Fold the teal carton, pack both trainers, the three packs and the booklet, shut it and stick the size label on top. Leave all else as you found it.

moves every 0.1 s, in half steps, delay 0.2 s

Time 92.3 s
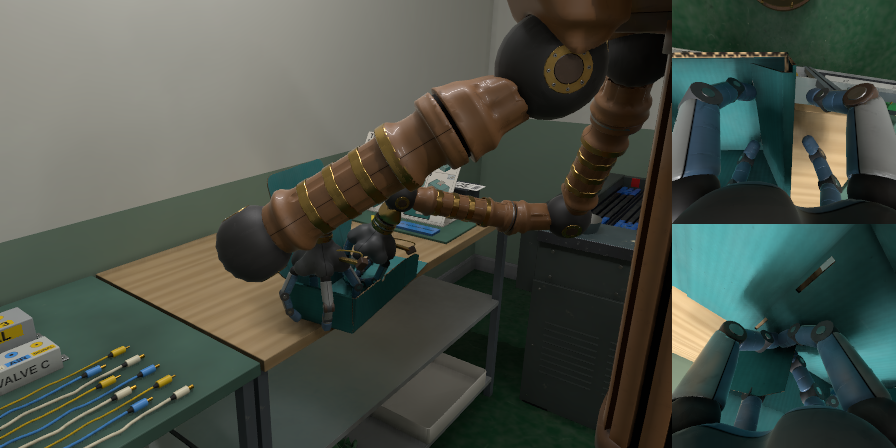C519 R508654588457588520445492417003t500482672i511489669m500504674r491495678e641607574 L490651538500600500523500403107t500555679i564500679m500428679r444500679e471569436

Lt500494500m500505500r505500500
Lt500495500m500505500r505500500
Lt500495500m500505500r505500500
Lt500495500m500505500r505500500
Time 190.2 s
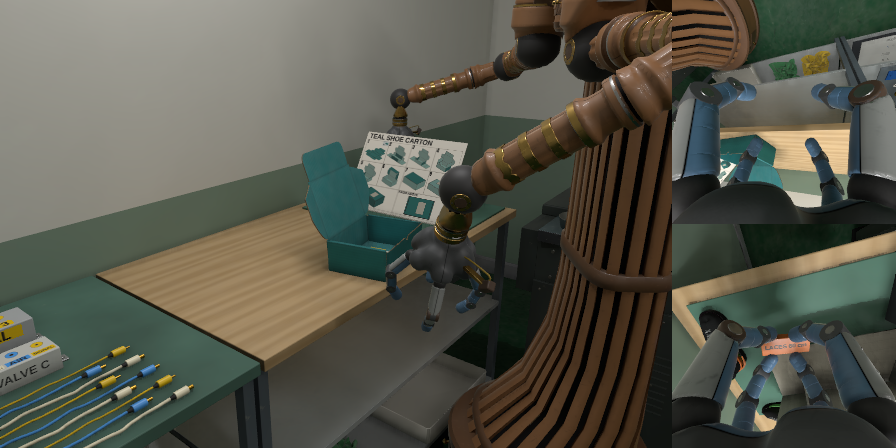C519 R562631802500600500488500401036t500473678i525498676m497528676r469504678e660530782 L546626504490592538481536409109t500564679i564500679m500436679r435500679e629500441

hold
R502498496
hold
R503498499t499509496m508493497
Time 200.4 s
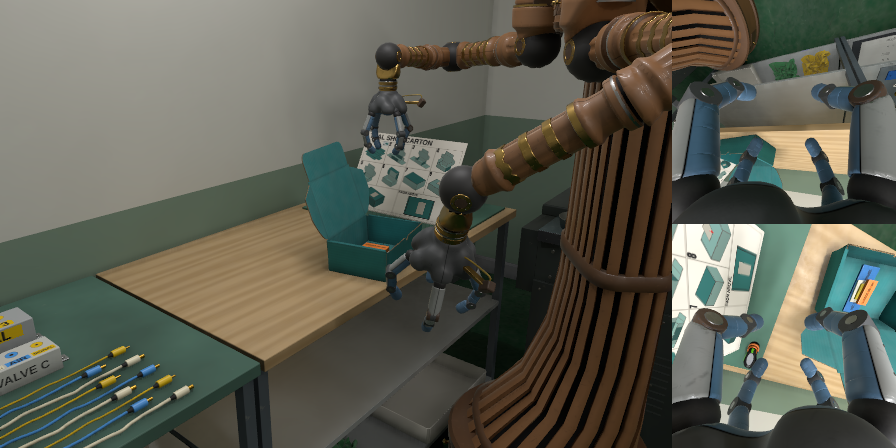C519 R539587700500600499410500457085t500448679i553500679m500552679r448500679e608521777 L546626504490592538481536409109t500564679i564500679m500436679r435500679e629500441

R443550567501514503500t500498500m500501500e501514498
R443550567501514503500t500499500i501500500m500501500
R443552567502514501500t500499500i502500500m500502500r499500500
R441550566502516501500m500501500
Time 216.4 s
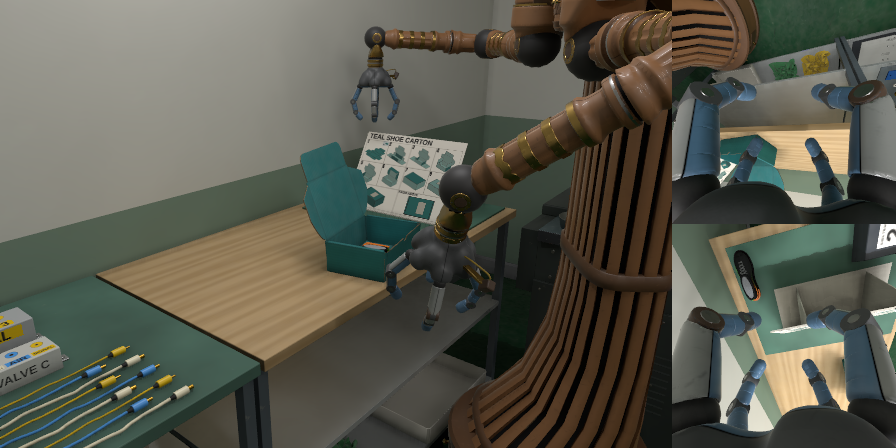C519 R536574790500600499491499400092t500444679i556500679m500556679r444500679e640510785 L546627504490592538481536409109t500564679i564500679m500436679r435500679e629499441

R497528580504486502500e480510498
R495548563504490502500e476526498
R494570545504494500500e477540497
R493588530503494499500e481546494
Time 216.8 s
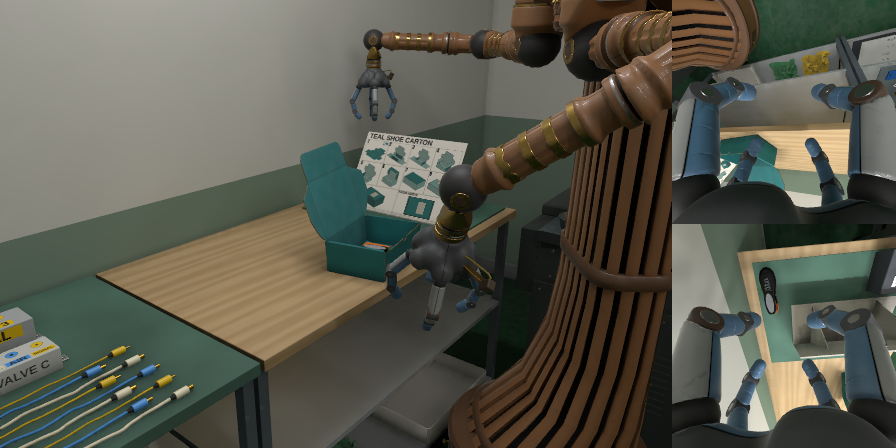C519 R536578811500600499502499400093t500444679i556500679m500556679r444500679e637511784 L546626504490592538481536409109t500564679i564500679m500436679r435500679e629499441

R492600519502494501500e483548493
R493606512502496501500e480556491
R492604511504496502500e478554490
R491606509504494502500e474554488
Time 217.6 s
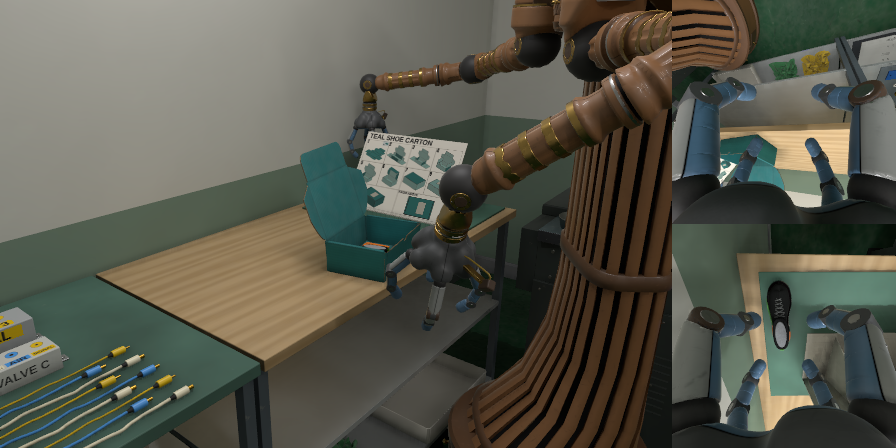C519 R533621821500600499511499401093t500444679i556500679m500556679r444500679e628532781 L546626504490592538481536409109t500564679i564500679m500436679r435500679e629499441

hold
hold
hold
hold
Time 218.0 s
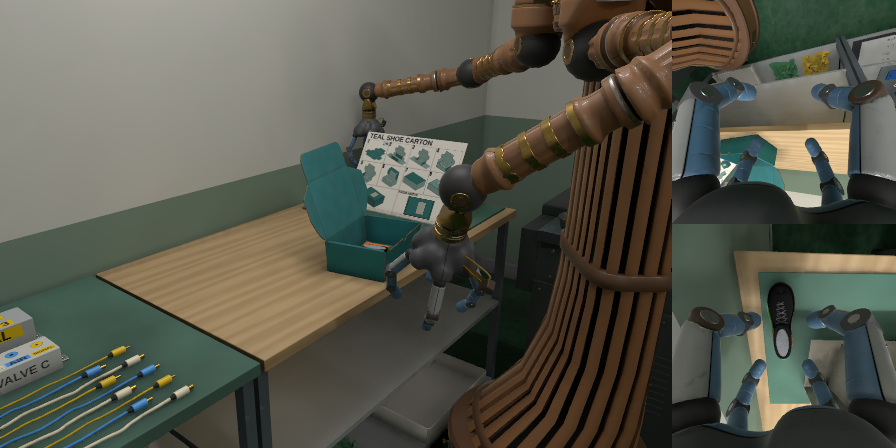C519 R533626822500600500511500401093t500444679i556500679m500556679r444500679e626536780 L546626504490592538481536409109t500564679i564500679m500436679r435500679e629499441

R499500497
R498500495
hold
hold
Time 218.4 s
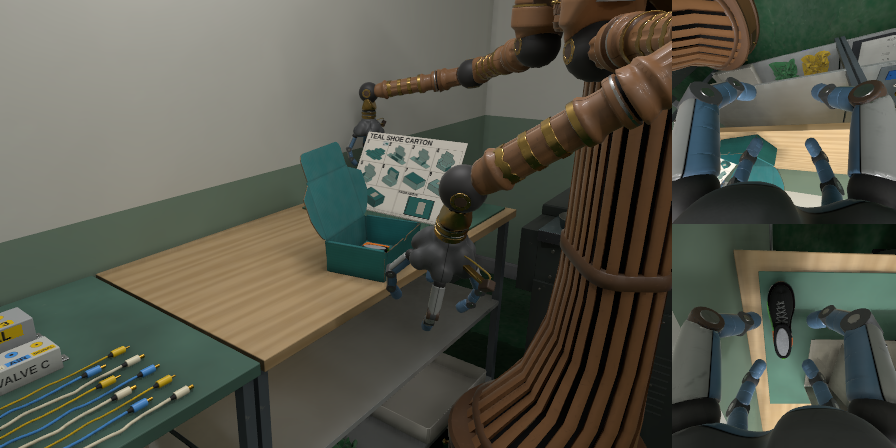C519 R532626821500600500511500401093t500444679i556500679m500556679r444500679e626536780 L546626504490592538481536409109t500564679i564500679m500436679r435500679e629499441

hold
R496530498500496500500
R494560499500492500500
R495562497500494500500
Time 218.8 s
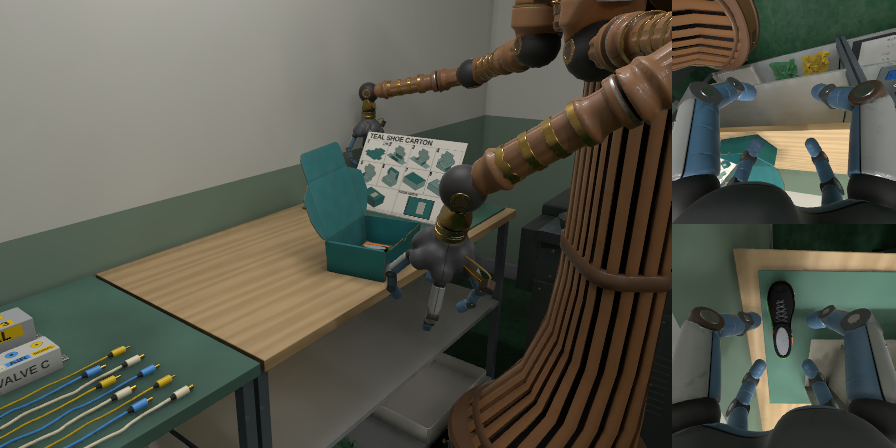C519 R532627821500600500512500401093t500444679i556500679m500556679r444500679e626536780 L546626504490592538481536409109t500564679i564500679m500436679r435500679e629499441

R500544500
R503536499
R503532499e489514492
R503532499e489512492
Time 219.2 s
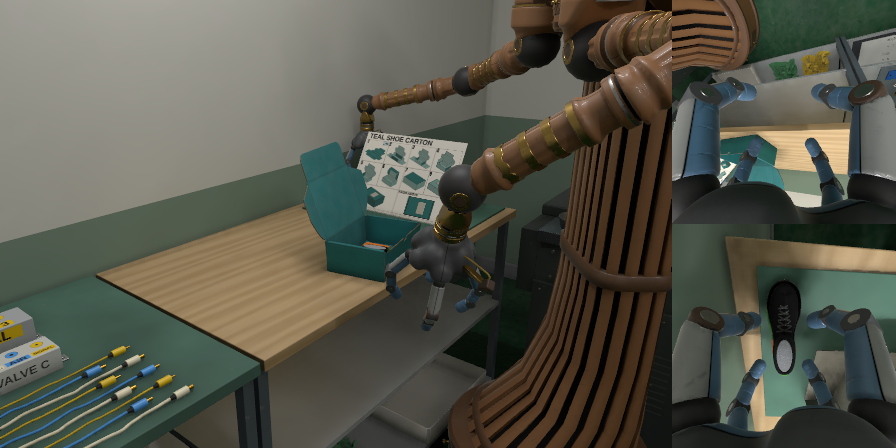C519 R531640821501600499516499401093t500444679i556500679m500556679r444500679e622542777 L546626504490592538481536409109t500564679i564500679m500436679r435500679e629499441

R503530499e489514492
R501518498
R501504498
hold
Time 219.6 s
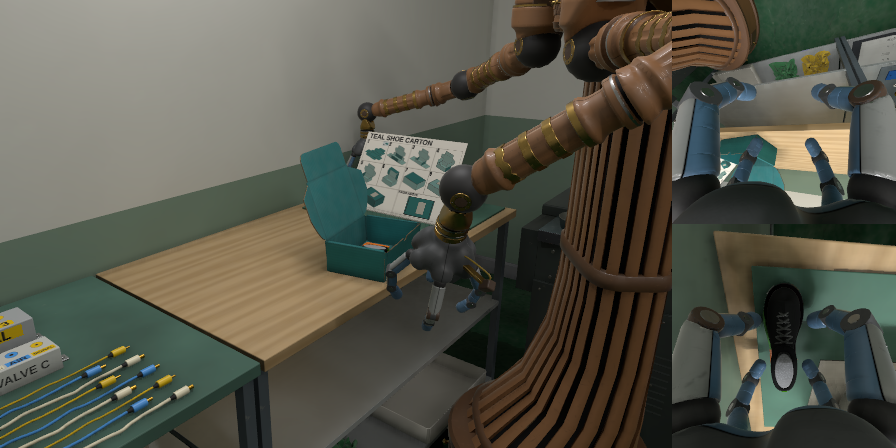C519 R531647821500600499515499401093t500444679i556500679m500556679r444500679e620546775 L546626504490592538481536409109t500564679i564500679m500436679r435500679e629499441

Rt500503500i497500500m500497500r502500500
Rt500505500i495500500m500495500r504500500
Rt500505500i495500500r504500500
Rt500505500i495500500m500495500r504500500
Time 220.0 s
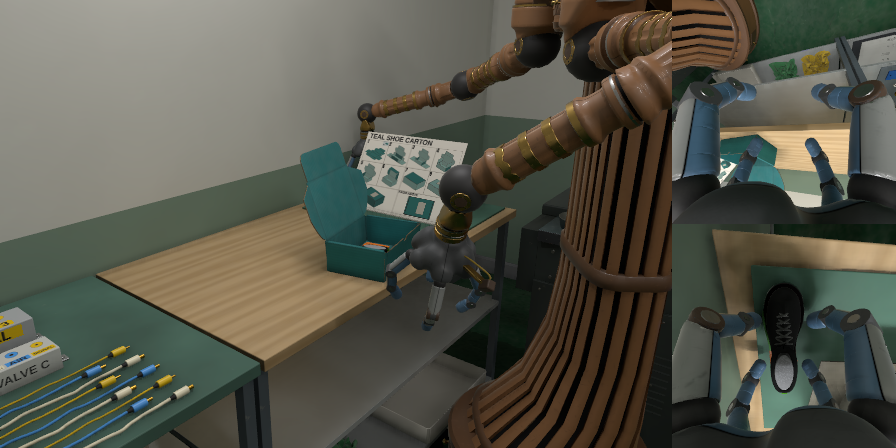C519 R531647821500600500515500401090t500445679i555500679m500555679r445500679e620546775 L546626504490592538481536409109t500564679i564500679m500436679r435500679e629499441

Rt500505500i495500500m500495500r504500500
Rt500505500i495500500m500495500r504500500
Rt500505500i495500500m500495500r504500500
Rt500505500i495500500m500495500r504500500
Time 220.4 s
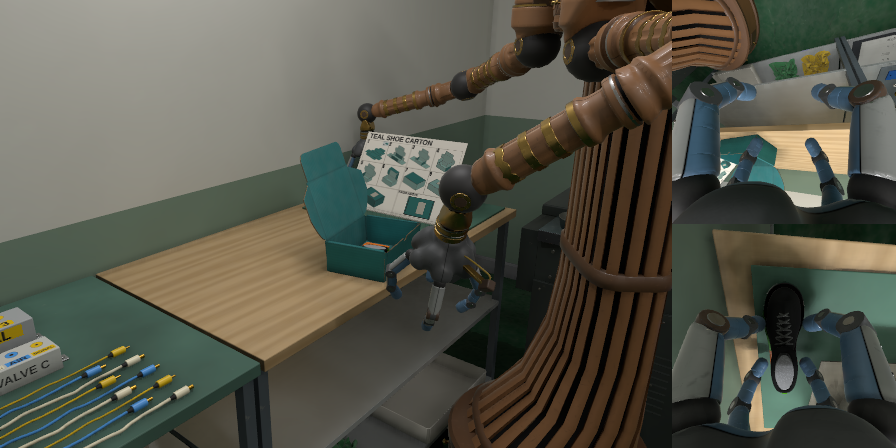C519 R531647821500600500515500401077t500452679i549500679m500549679r450500678e620546775 L546626504490592538481536409109t500564679i564500679m500436679r435500679e629499441

Rt500505500i495500500m500495500r504500500
Rt500499500i495500500m500495500r504500500
Rt500499500i494500500m500495500r504500500
Ri500500499m500495500r504500500
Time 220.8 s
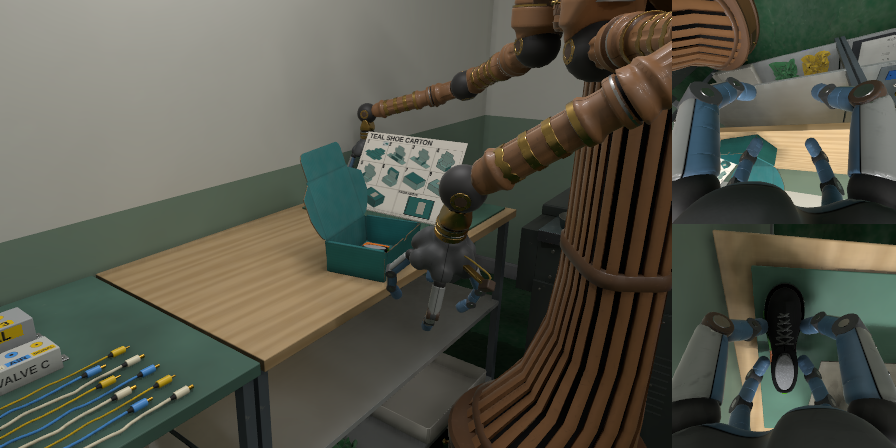C519 R531647821500600500515500401066t500457679i543500679m500543679r454500678e620546775 L546626504490592538481536409109t500564679i564500679m500436679r435500679e629499441

Rm500495500r504500500
Rm499500500r504500501
Rr504500500
Rt500504499i496500499m499494498r504500499
Rt500510497i487500496m499485495r512500495
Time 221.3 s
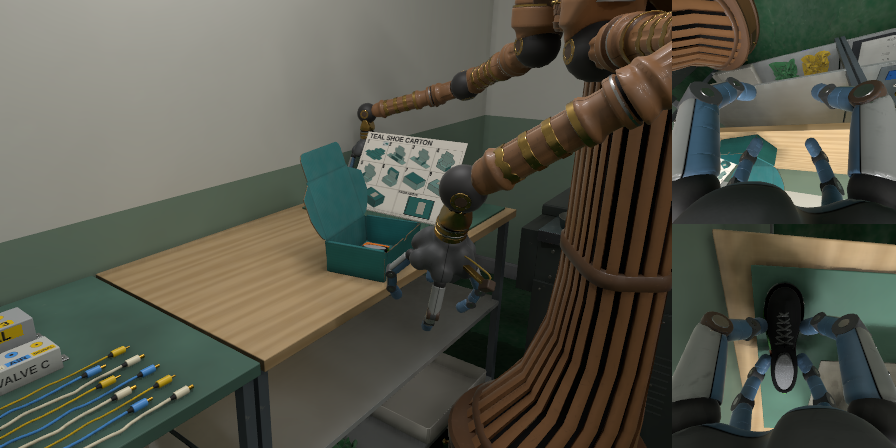C519 R531647821500600500515500401065t500455679i543500678m501540679r459500679e620546775 L546626504490592538481536409109t500564679i564500679m500436679r435500679e629499441

Rt500516494i479500492m499476490r521500491
Rt500516494i479499492m499475489r522502490
Rt500514494
hold
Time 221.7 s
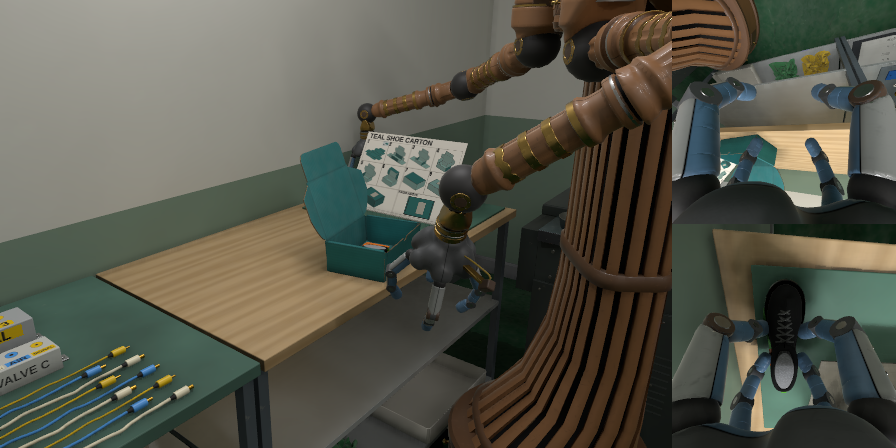C519 R531647821500600500515500401057t500460678i535503676m503537679r462496678e620546775 L546626504490592538481536409109t500564679i564500679m500436679r435500679e629499441

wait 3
R504496500 L502500496
L500500496
L502500496
hold
hold
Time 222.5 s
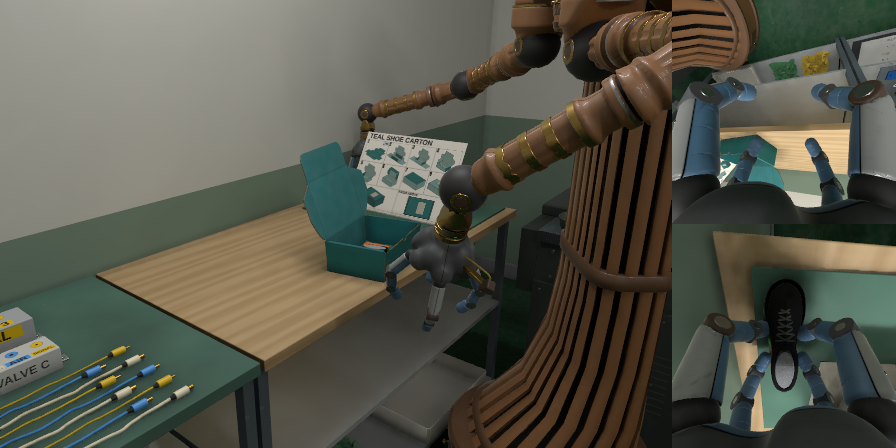C519 R531647821500600500515500401056t500461677i534503676m503537679r463496678e620546775 L546626504490592538481536409109t500564679i564500679m500436679r435500679e629500441

R501492498
R501488498
R503478499
R503468499
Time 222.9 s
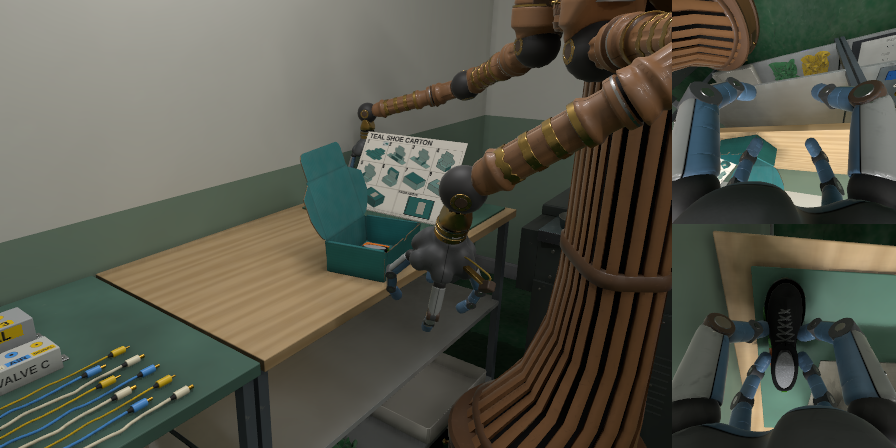C519 R531646821500600500515500401056t500461677i534503676m503537679r463496678e620546775 L546626504490592538481536409109t500564679i564500679m500436679r435500679e629500441

R503452499
R503440499
R503428499e508460514
R501424498
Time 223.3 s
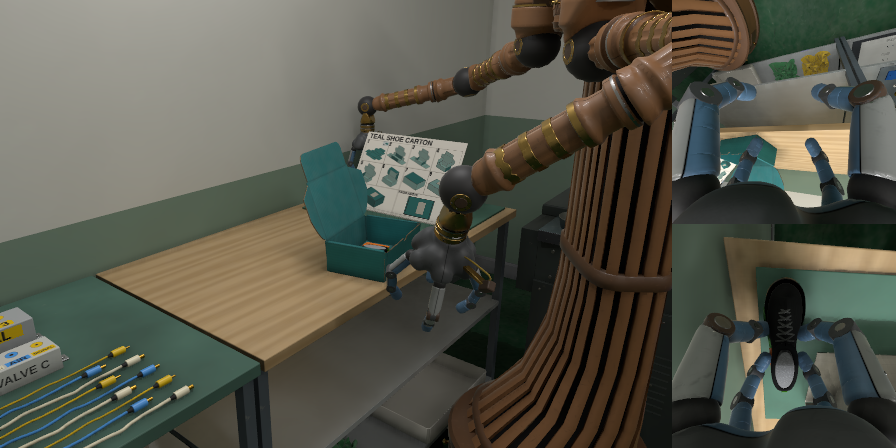C519 R531638821500600500515500401056t500461677i534503676m504537679r463496678e622543777 L546626504490592538481536409109t500564679i564500679m500436679r435500679e629500441

R503448499
hold
hold
hold
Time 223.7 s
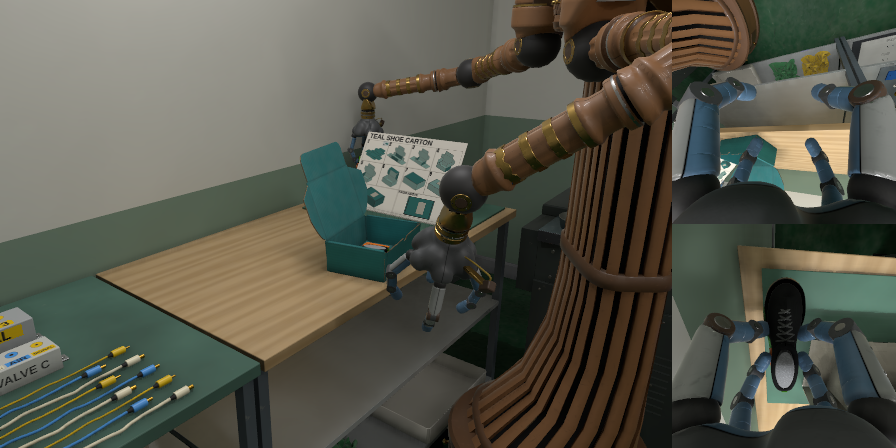C519 R531626821500600500515500401056t500461677i534503676m504537679r463496678e625536780 L546626504490592538481536409109t500564679i564500679m500436679r435500679e629500441

hold
hold
R502448496
R502398496e511450513
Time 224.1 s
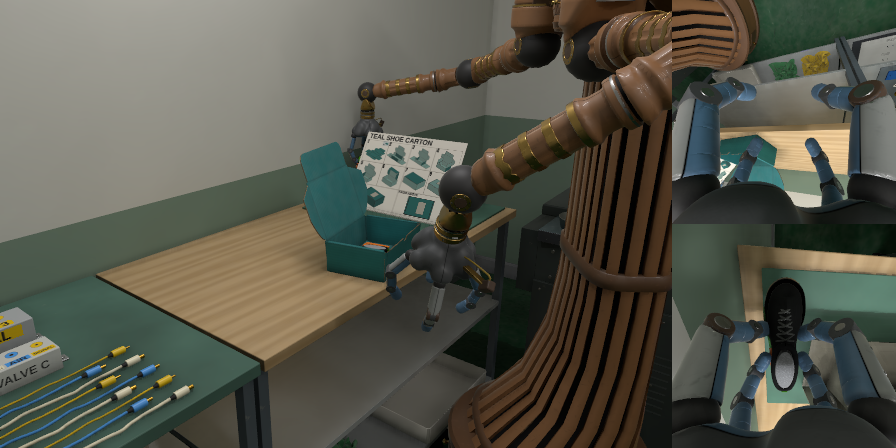C519 R531626821500600500515500401056t500461677i534503676m504537679r463496678e625536779 L546626504490592538481536409109t500564679i564500679m500436679r435500679e629500441

R502378496500502500500e508436514
R504382493500504500500e508440511
R503382495e504440509 L501500498
R501384494498502499500e497444505
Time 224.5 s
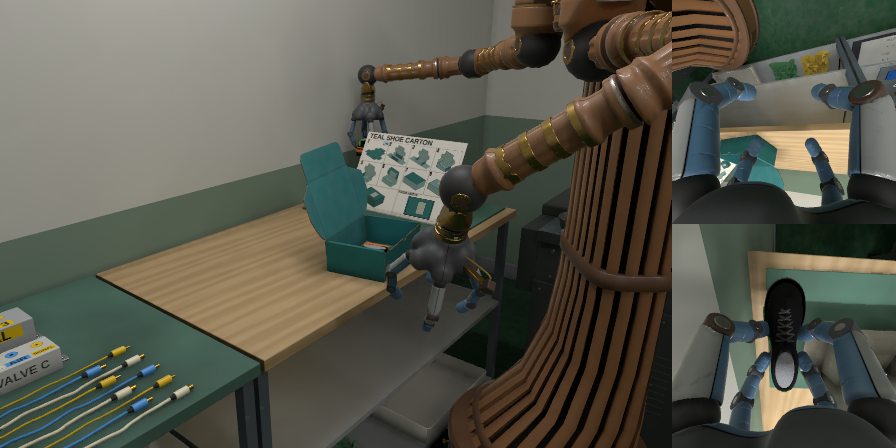C519 R531606821500600500514500401056t500461677i533504676m504536678r463496678e628527782 L546626504490592538481536409109t500564679i564500679m500436679r435500679e629500441

R501390489e501446503
R503400481498504499500e504446502
R508418464498508499500
R513434448500512500500
